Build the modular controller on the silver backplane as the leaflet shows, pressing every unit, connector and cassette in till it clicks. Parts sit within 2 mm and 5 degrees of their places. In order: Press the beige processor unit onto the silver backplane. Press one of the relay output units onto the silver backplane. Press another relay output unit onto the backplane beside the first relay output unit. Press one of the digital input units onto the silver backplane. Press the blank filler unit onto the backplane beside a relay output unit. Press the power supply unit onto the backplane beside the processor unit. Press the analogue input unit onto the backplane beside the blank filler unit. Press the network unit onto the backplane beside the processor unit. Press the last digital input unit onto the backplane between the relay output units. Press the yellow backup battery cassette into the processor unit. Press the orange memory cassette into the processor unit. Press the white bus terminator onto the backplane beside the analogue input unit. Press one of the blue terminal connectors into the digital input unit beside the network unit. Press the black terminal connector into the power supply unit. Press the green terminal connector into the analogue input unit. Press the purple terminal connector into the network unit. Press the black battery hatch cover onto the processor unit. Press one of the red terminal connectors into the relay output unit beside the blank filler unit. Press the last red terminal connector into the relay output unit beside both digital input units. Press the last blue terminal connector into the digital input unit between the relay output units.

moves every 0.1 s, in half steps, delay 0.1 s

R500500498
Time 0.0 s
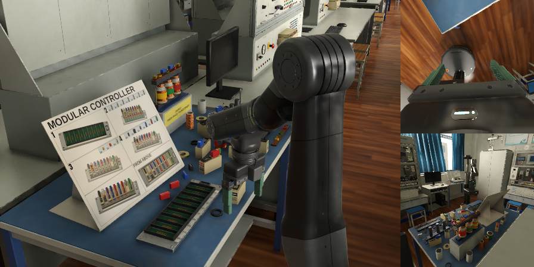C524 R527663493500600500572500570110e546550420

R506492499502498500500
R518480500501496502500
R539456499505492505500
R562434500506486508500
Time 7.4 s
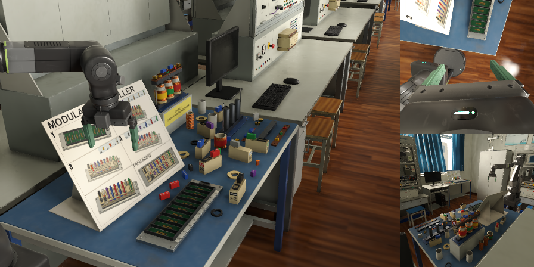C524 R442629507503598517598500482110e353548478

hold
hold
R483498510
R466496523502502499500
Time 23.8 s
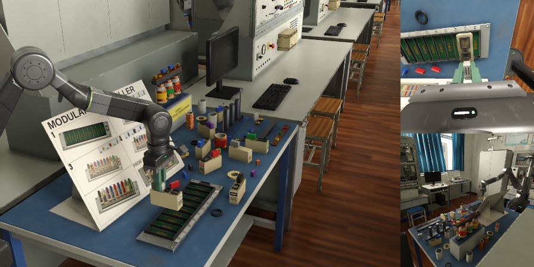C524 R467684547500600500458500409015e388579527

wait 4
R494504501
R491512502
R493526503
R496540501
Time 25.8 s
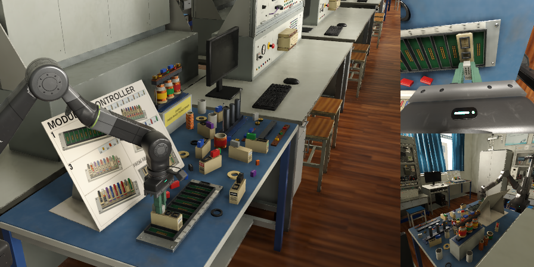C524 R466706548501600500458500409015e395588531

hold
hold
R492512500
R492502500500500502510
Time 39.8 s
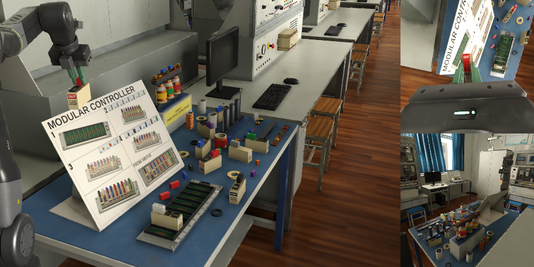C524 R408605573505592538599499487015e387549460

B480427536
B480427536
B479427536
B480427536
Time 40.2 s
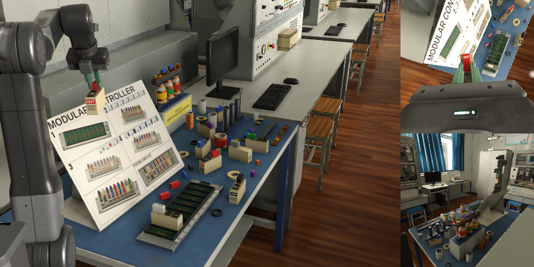C524 R421605563502592539600499497015e414549448

B480428536
R500500500 B480430535
B481431534
B481433533
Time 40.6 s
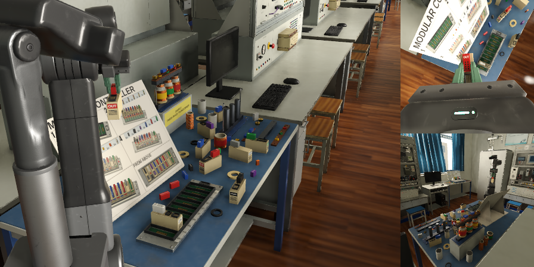C524 R438605553497592539600500509015e442549439

B482435533
B482437531
B483440530
B484443528
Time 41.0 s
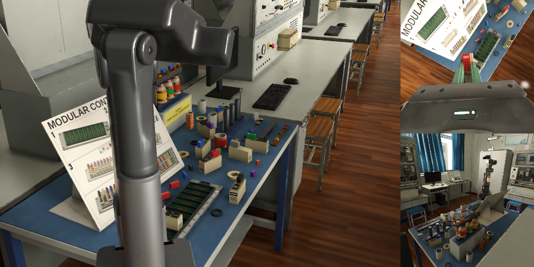C524 R453605546493592538598500518015e468549433

B485447527
B486450525
B487454523
B488458520
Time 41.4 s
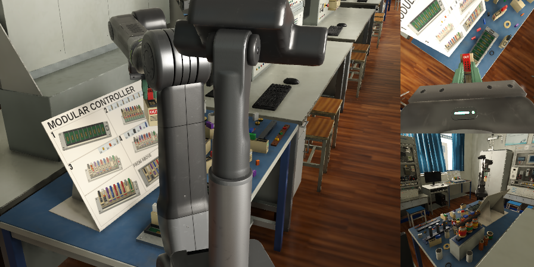C524 R465605542490592538597500526015e490549430

B489463518
B490468516
B491472514
B493477512
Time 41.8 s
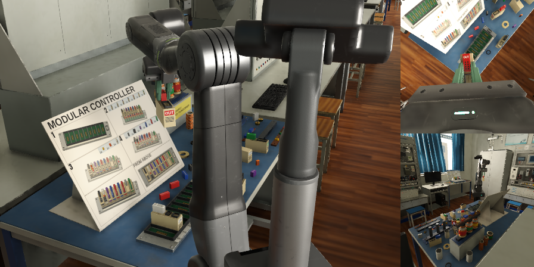C524 R474605540488592537595500531015e505549429

B495482510
B496487507
B497491504
hold
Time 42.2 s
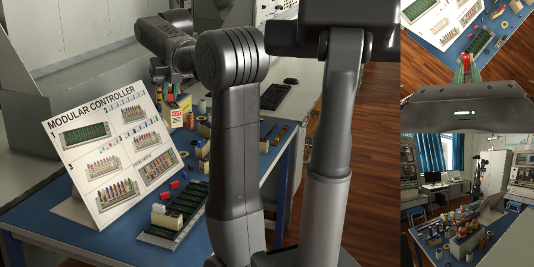C524 R478605539487592537594500534015e513549429

B501497501
B502494502
B503489505
B505485507
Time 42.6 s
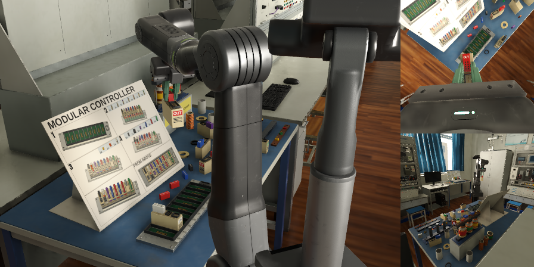C524 R478605539487592537594499534015e515549430

B507480509
B508476511
B509472513
B510468514
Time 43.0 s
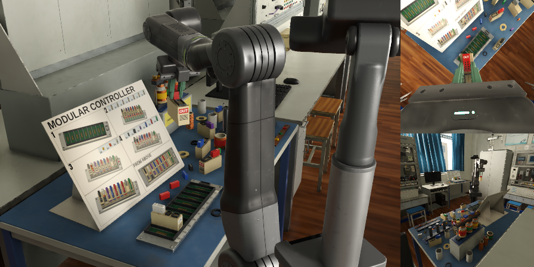C524 R482605544486592536593499537015e521549435

B512463516
B513459518
B514456520
B515452521
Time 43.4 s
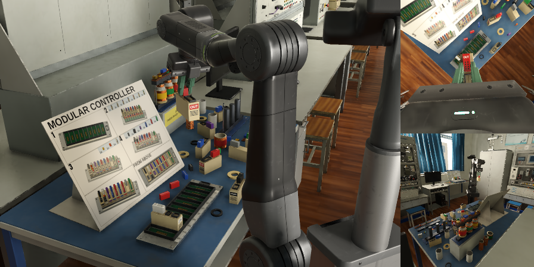C524 R489605552484592536591499541015e532549444

B517449523
B518446524
B519443525
B520440526
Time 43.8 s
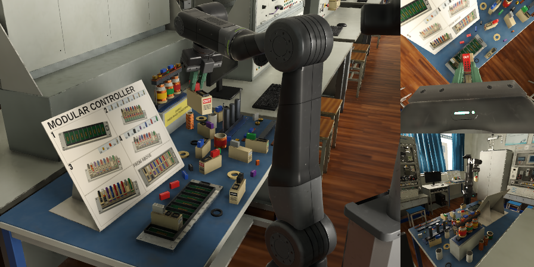C524 R496605562482592535588499547015e547549459

B521438528
B522436529
B522434530
B523432530
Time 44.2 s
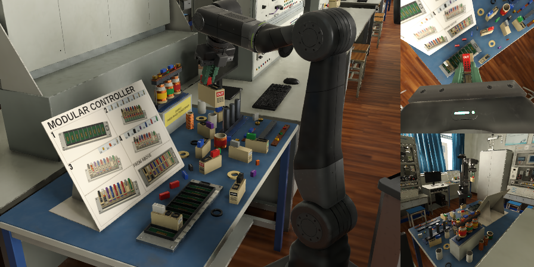C524 R504605576479592533584499554015e564549478

B524430531
B524429532
B524429532
B524428532
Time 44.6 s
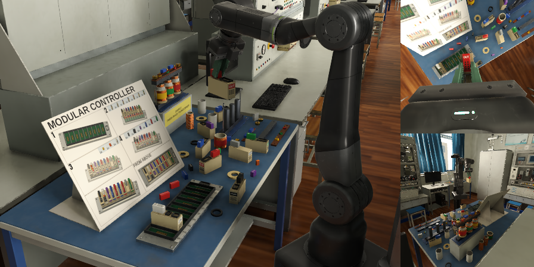C524 R514605596476592531578500562015e582549501

B525427532
B525427533
B525428533
B524429532
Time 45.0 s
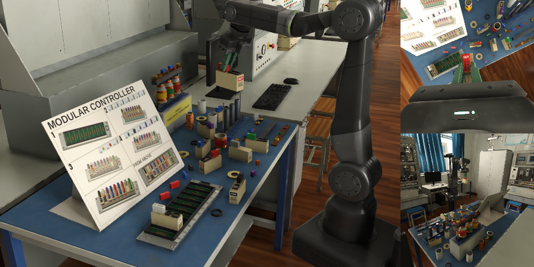C524 R521605615473592528572500570015e597549527

B524430531
B523430531
B523431531
B523433530
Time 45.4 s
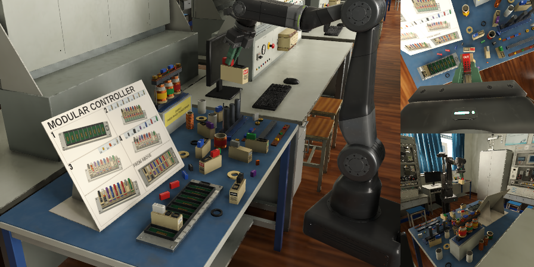C524 R525605633471592526565499576015e610549553

B522435529
B521438528
B520440527
B519442526
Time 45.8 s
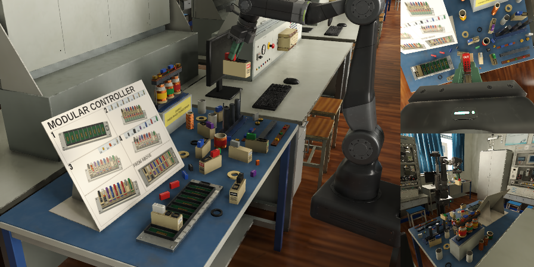C524 R528605649469592523559500581015e619549579

B518445524
B517448523
B516452522
B515455520
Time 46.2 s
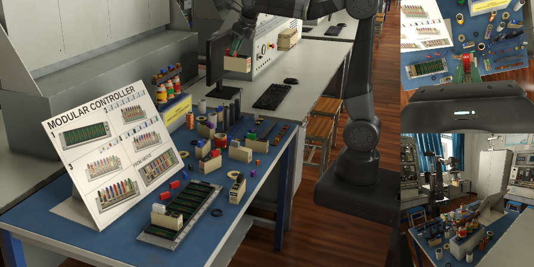C524 R529605666467592520552500585015e626549601

B514459518
B512462517
B511466515
B509471513
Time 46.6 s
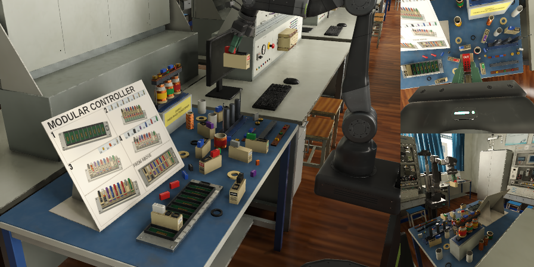C524 R529605677466592519547500588015e629549618

B508475511
B506479509
B505483507
B504488505
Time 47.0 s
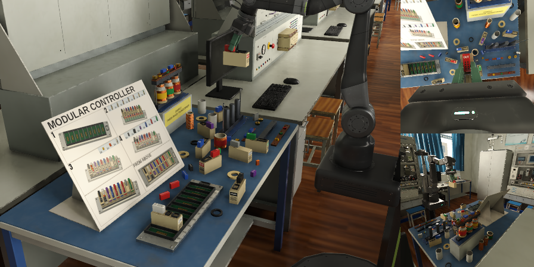C524 R529605684465592518545500590015e631549629

B503493504
hold
hold
hold
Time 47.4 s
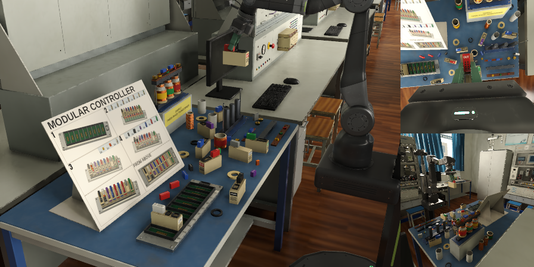C524 R529605685465592517544500590015e631549632

hold
hold
R495506486
R487518468
R475536441
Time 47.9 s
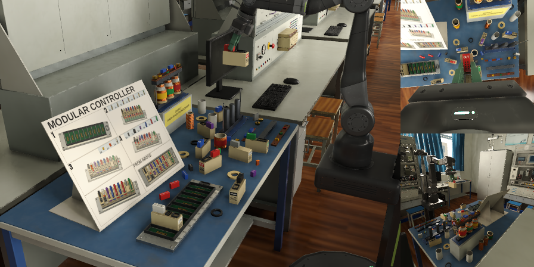C524 R528606684465592517544500590015e631549632

R465550420
R459560404
R456562399498498501500
R454562397
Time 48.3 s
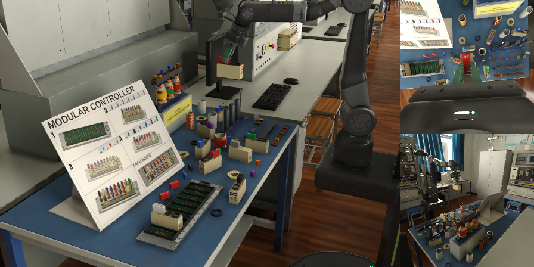C524 R521616668466592518544499590015e629549630

R454564399
R454564399
R456564399
R456564399
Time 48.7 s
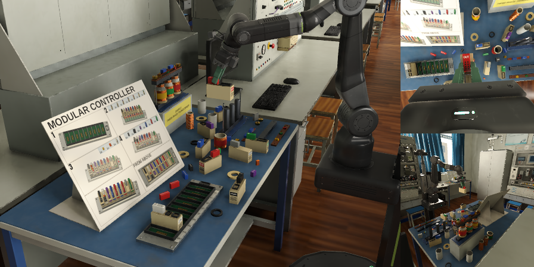C524 R511630647465592517543500590015e620551626

R456566399
R456568399500498500500
R457568402
R457568404
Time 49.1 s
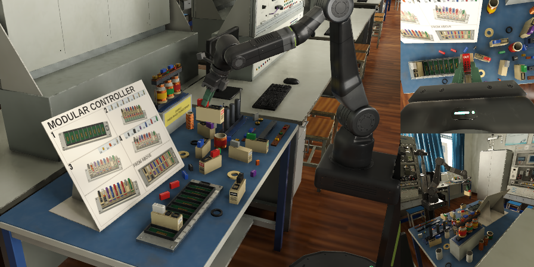C524 R501645625465592517543500590015e606555619

R457568404
R457568404
R457570404
R457570404
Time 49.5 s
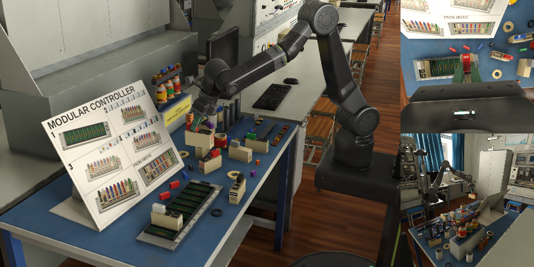C524 R491660604465592517543499590015e592563608

R458570406
R459568410500498502500
R463564420
R474544443
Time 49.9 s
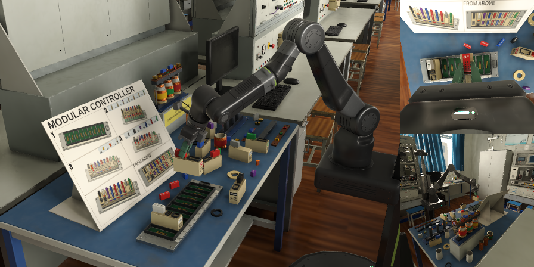C524 R483674586465592517543499590015e580576595

R485524466
R493508486
R497504493
hold
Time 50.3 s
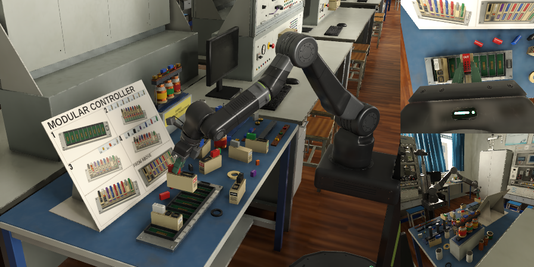C524 R478683574464592517542500591015e575583589

hold
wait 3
R503498503
hold
hold
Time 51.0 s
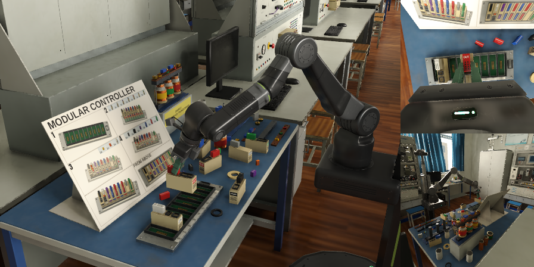C524 R477683574464592517542500591015e574584589

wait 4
R504504501
R506512501
R506526501
R504540499
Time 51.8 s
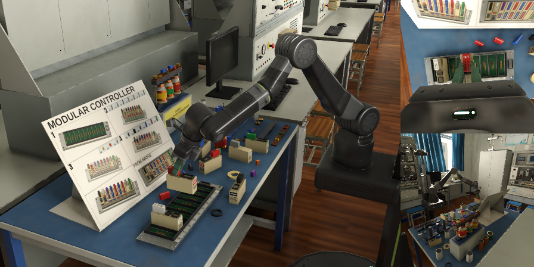C524 R478685574464592517542500591015e574584589

R502554500
R502558500
R504550501
R502532500
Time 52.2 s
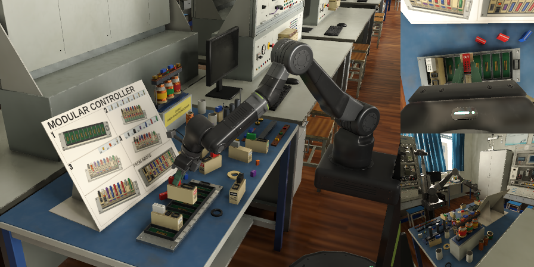C524 R478694574464592517542500591015e570589587

R502520500
R504512501498500500500
R504510501
R502512500
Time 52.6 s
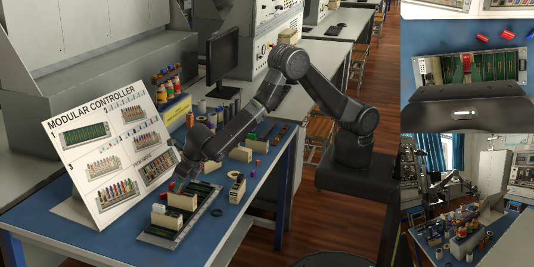C524 R478702574465592516542500591015e568592586

R502516500
R504522501
R504518501
R504522501
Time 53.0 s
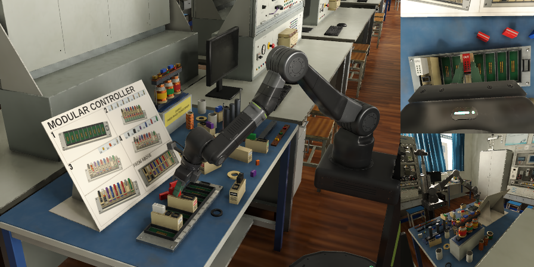C524 R478705574464592516542500591015e567593585

R504524501
hold
hold
R504510501
R503500503500500498510
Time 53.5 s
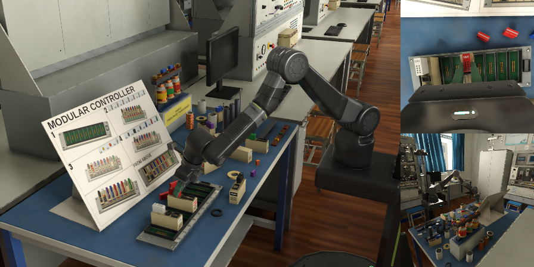C524 R478705574464592516542501591015e567594585

R504498501500500498508
hold
R504498501
R503496503500500500500
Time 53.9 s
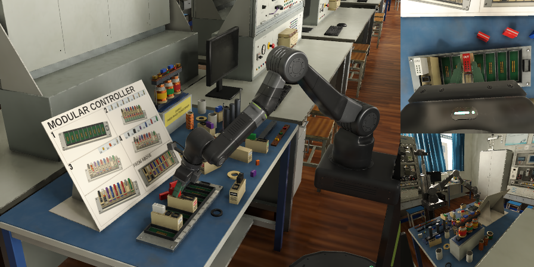C524 R478705574464592516542500591025e567594585

hold
hold
R502498500
hold
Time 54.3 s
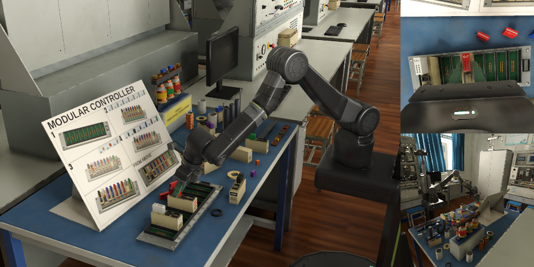C524 R478705574464592516542500591025e567593585

hold
hold
hold
R502482500
R503462505500504500500
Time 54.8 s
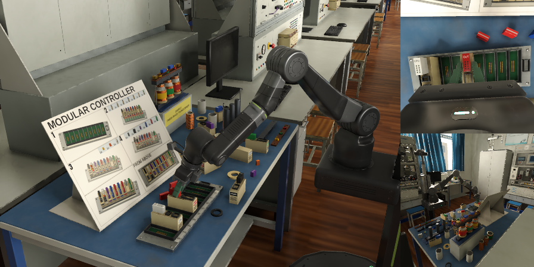C524 R478705574465592516542500591023e567593585

R511436521497522497500
R523422542496544493500
R536436576492560490500
R546468601491572488503
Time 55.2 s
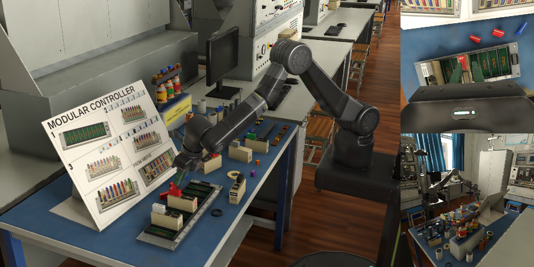C524 R480693578470593520556501583023e571587589

R551490615488576489500
R553500617486576491500
R553504617485576492500
R553506615485576494500
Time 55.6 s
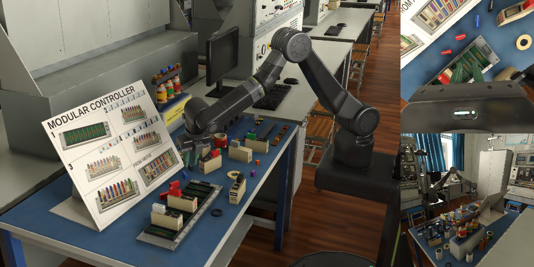C524 R490690601489597522591501542026e572581600

R552508613486576497500
R550512610486576499503
R548516610485574503500
R546520609485574505500
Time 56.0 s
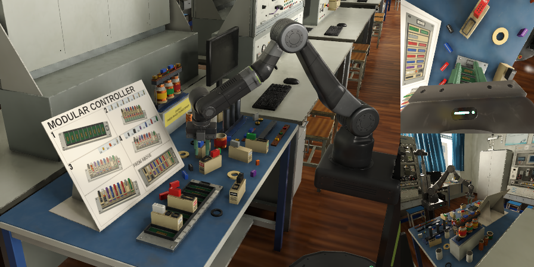C524 R500692625502599514599500486029e572577614

R543522605486572505500
R538522593488564506500
R528516566493546504500
R518508539497528503500
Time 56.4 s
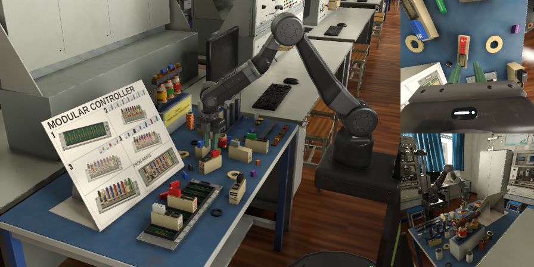C524 R509697647502600502579499439029e574574629

R510504519500514502500
R506502510500506502500
R503500505
hold
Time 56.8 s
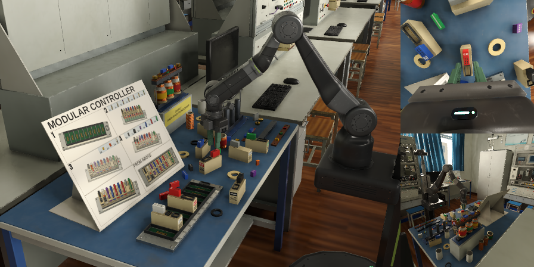C524 R512698653500600500569500428029e574574633

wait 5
R502500499
hold
hold
R502498500
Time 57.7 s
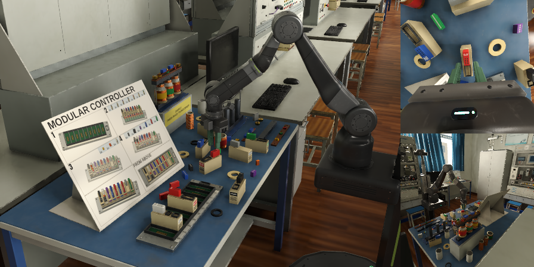C524 R512699653500600500569500428029e574574633

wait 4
R502506500
R500514502
R500522502
R501526502
R502526500
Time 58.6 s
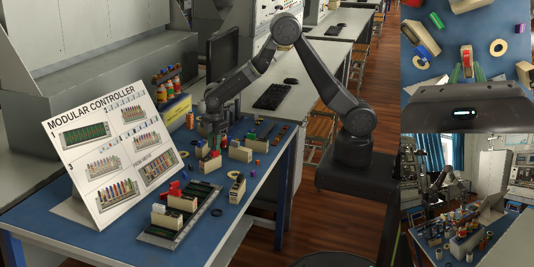C524 R511702653500600500569500428029e572576633

R502526500
R502524500
R502520500
hold
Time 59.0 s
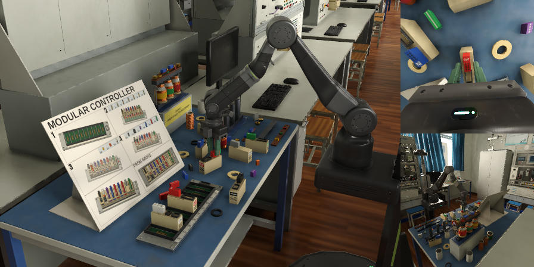C524 R511707653500600500569500428029e569579633

hold
R502500500
R502500500500500500471
hold
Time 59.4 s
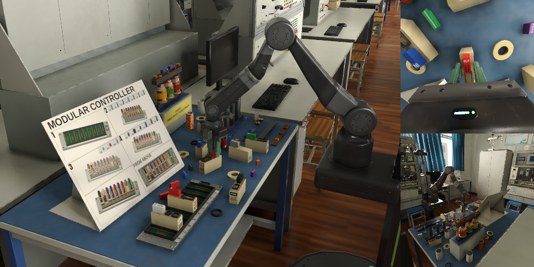C524 R511709653500600500569500428029e568580633

hold
hold
hold
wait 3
R502482500
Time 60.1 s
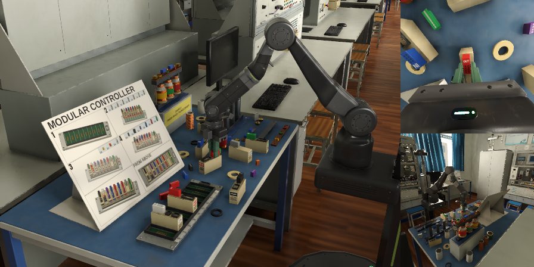C524 R511709653500600500569500428015e568580633

R502462500
R504432501
R502406499500498500500
R500388492500484500500
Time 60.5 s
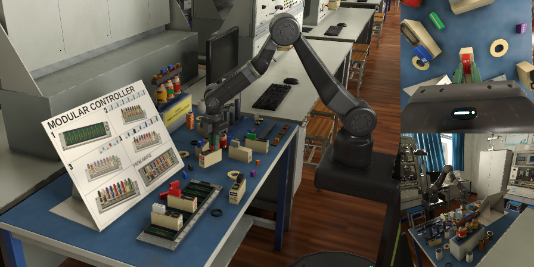C524 R511699653500600500570500428015e572576633

R493388478500466500500
R480412446500442500500
R466444416500424500500
R459476396500416500500
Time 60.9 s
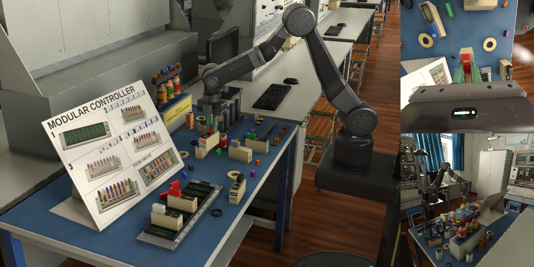C524 R508679645500600500589500454015e583567629

R456492389500414500500
R457500387500412502500
R458500390498412501500
R458500390498414500500
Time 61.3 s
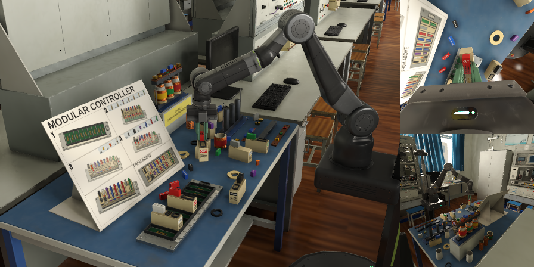C524 R498677621500600501599500517015e579570619

R456502391500414500500
R457516393500412502500
R463532403498416501500
R475560431498430500500
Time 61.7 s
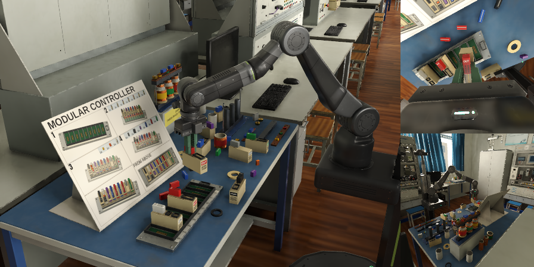C524 R489680598500600500568500573015e572578607

R486580462500448500500
R495566486500472502500
R501538496
R504516501
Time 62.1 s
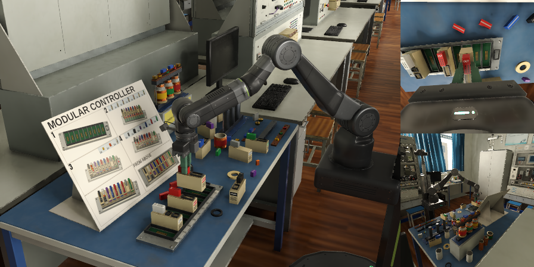C524 R485694590500600500542500591015e565588601

R504508501
R501502502
hold
hold
